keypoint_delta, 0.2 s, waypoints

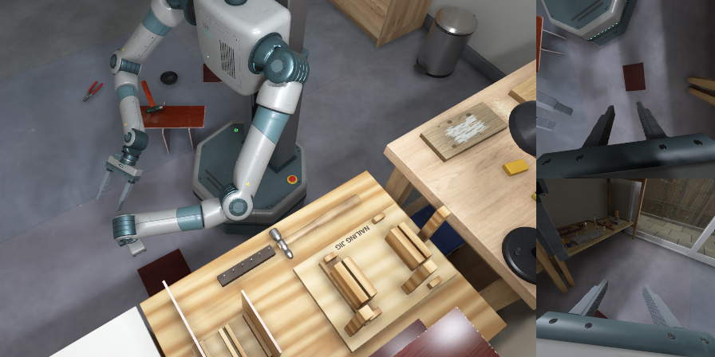R -554 1427 761, -41 57 -71, -86 0 50, 80. L -425 1423 596, -14 97 22, 51 26 -82, 51. Base. Camera 1987, 3 85 52, 100 -3 0

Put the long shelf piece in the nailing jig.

R500527500500500500500500500 L500527500 B500500500
